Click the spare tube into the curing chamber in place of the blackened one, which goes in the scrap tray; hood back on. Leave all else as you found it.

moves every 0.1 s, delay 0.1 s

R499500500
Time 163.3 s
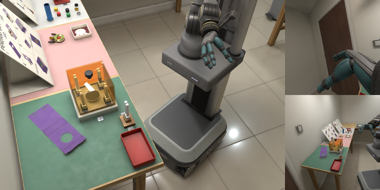C548 R562655420543540419426464443081t513490603i518589604m503590605e568635550

B500505500
B499518500
B498533500
B498542500
B498539500
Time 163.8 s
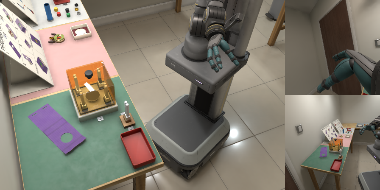C548 R568655414543540419426464443081t513490603i518589604m503590605e573635545

B499525500
hold
hold
hold
hold
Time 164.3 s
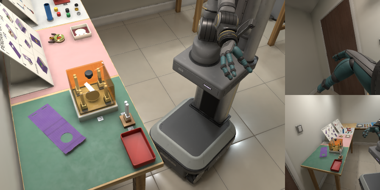C548 R574654409543540419426464443081t513490603i518589604m503590605e581635538

hold
hold
hold
R489503505501503499500t500505501i500495501m500494500
R480506511502506498500t500511501i500489501m500489500
R472509515503508498500t500511501i500488501m500488500
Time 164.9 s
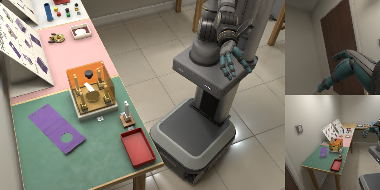C548 R573655409542540419425465444081t513492604i518586605m503587605e581635538

R470510517503508498500t500506501i500496501m500499500
R463512519504510497500t501525500i500486501m500493500
R456514523504513496500t500503500i500497500m500496500
R449517527505515495500i500501499
R445518530506516495500t500494499i500506499
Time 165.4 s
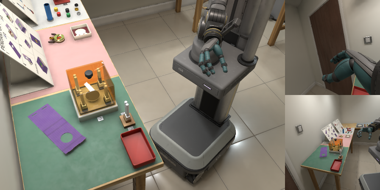C548 R560660416533542416417470453049t513512606i518571607m503576605e583636543

R443519531506517495500t500496499i500501499
R442519531506517495500
R442520531506517495500
R442520531507517495500
R442520530507518496500
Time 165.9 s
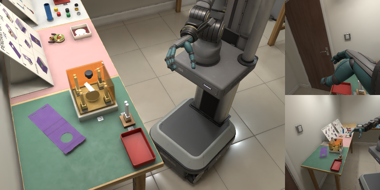C548 R535668429516547413406480472058t513504604i518574605m503575605e587638546

R442519530507518495500
R442519530506518495500
R442519530506518495500
R442520530506518495500
R442520529507518495500
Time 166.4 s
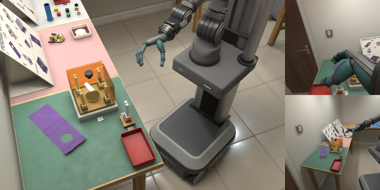C548 R510677442497555417401489496058t513504604i518574605m503575605e588636539

R441521529507518495500
R442520529506518495500
R447518526505517496500
R454516523505515496500
R458515520505514497500
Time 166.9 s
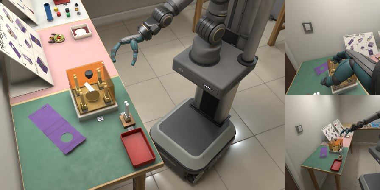C548 R483686456479564426403496524058t513504604i518574605m503575605e582633525

R461515520505513496500e477500478
R461515520505513496500
R462514519504513496500
R460514519505515497500
R458515518505517497500e452508513
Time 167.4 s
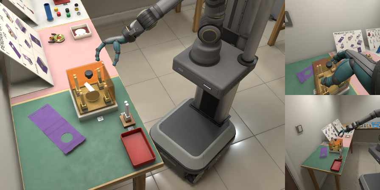C548 R466693464470571436409500542058t513504604i518574605m503575605e571632517

R465513513505515497500
R476510508503511498500
R489505502502506499500
hold
hold
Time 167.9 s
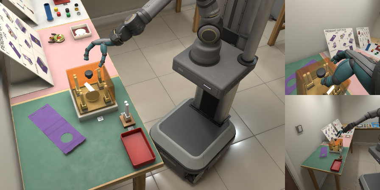C548 R454698468463575446417500556058t513504604i518574605m503575605e555635520

hold
hold
R498503498t500506500i500494500m500495500
R496507495
R494512492t500506500m500495500
R493516489t500505500i500495500m500495500
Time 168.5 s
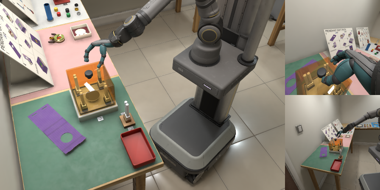C548 R453700467463575446418500557049t513509604i518569605m504571605e554636520

R492518488t500505500i500495500m500495500
R492517488i500495500m500495500
R492514490t500504500i500495500m500495500
R494511492t500504500i500495500m500495500
R496507495t500504500i500495500m500495500
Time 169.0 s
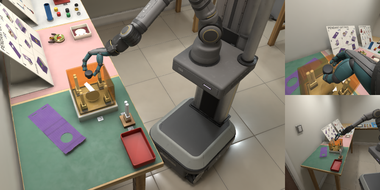C548 R450707463463576446418500557036t513514604i518562605m504564605e546639519

Rt500504500i500495500m500495500
Rt500504500i500495500m500495500
Rt500504500i501500500m500495500
Rt500502499i500498499m500499499
Rt500510498i500493498m500497498
Rt501517496i499488497m500495498
Rt501520495i499487497m500493498
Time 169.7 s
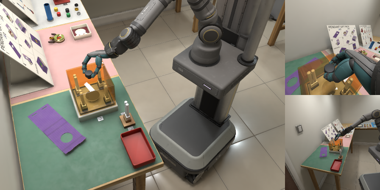C548 R450708462463575446418500557026t513519604i518557605m503558605e544641519

Ri499487496m500493498
Rt501520494i499486496m500492498
hold
R500499500
R500494500
R500487500
R500472500
R500458501
R500444501
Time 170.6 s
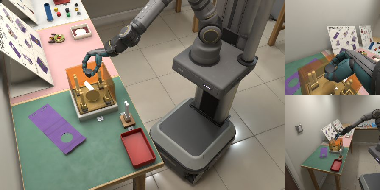C548 R450704462463576446418500557024t512520604i517556605m503558605e546640519

R499438502e514494507
R497433506
R493434513
R487438524
R480448534t504520494i500487496
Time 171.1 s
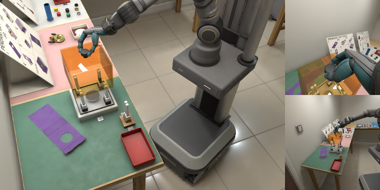C548 R449681463462576446418500557024t512520604i517556605m503558606e552637521

R473464546
R469480555
R467496559e484510523
R467507560500500500500e481512526
R468519557e481514526
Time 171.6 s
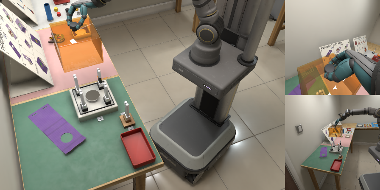C548 R438664483463576446418500557024t513520604i518556605m503558605e549639528

R470529554e482515524
R473540548e483516522
R477548542e484517520
R482555533e486516517
R486560526
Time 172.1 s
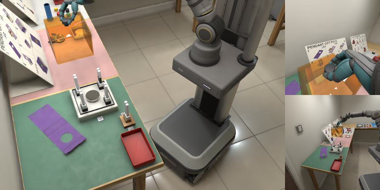C548 R425678505463576446418500557024t513520604i518556605m503558605e541646538

R490563518
R493564513
R496558507
R499548504
R500535502
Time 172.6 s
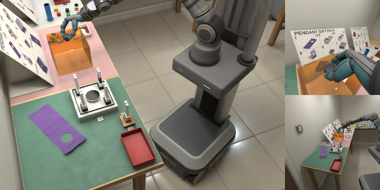C548 R420705514463576446418500557024t513520604i518556605m503558605e535652541

R501525501
R500516500
R500510499
R500505499
hold
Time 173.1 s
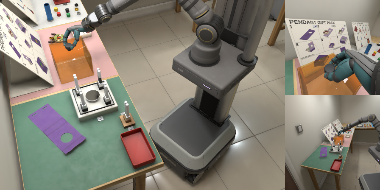C548 R420717514463576446418500557024t513520604i518556605m503558605e532653539

R501500500
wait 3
Rt501510498i499493498m501496499
Rt500501500i500500501m500499500
Rt500499500i500501500m500501500
R501499501t500499500i500502500m500502500
R502496503500498500500t500498500m500502500
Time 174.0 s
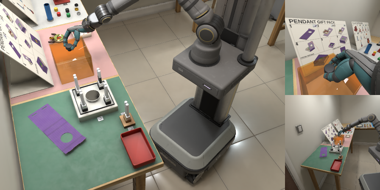C548 R420717514463576446418500557028t513518605i518558606m503559606e532653539

R505491506500495500500t500498500i500503500m500503500
R510485509500489500500t500493500i500508500m500508500
R515479509499484500500t500495500
R520477505499480500500m500505500
R523477499499478500500e516528550
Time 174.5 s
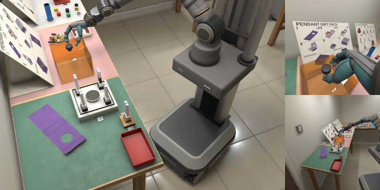C548 R424712517471576442411501546041t513512605i518566606m503566606e535656549

R525483490499477501500e512529541
R525488483499476501500e508529532
R526494475498476500500
R526499470498476500500
R526506466499476500500
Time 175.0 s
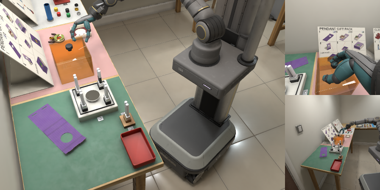C548 R436706511492575434401500513042t513512605i518567606m503567606e540667565

R526511463499476500500
R526519460499477500500
R525525457499477499500
R522531458499479499500e483530498
R519533460499481500500
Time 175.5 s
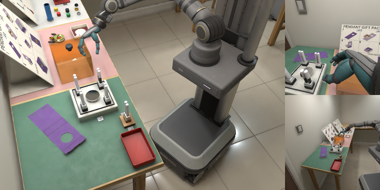C548 R448713495515574434402500478042t513512605i518567606m503567606e537677569

R513529469499486500500
R509521478500491500500
R504511489500495500500
R502505496
R500501499
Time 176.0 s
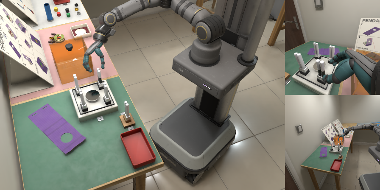C548 R453723484526573437408500462042t513512605i518567606m503567606e531686567

hold
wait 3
R501504496t500506500i500495500m501494500
R503509492
R505515486500501499500t500506500i500494500m500494500
R506517484t500505500i500494500m500494500
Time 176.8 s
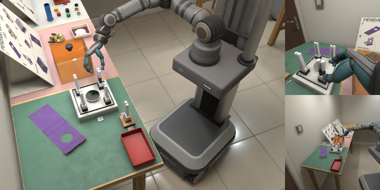C548 R453724483526573437408500462035t513516605i518564606m504563606e531686566

R506517484t500504500i500494500m500494500
R505514488t499504500i500494500m500494500
R503509492t499505500i500493500m500494500
Rt500505500i500493500m500494500
Rt500505500i500493500m500493500
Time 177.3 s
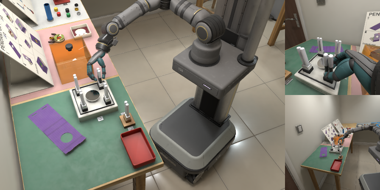C548 R456730477526573437407501462020t513522605i518555606m504555606e529687565

Rt500505499i500493499m500493499
Rt500505499i500493499m500493499
Rt500505500m500498499
Rt500499500i499499499m500498499
Rt501512496i499492496m500495497
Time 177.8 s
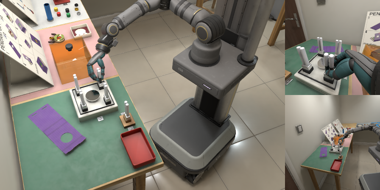C548 R456731477526573437407501462007t513528605i519547606m503548606e529687565

Rt503524489i498484492m500490495
Rt504531484i498478489m501487493
R500496500
R500492500m501487493
R500486500
R500480500m498488494
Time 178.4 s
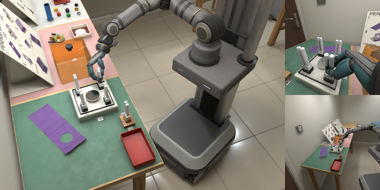C548 R456730477526573437407501463003t513530604i518545605m506546605e529686565

R500483500
R500487500
R500492500
hold
hold
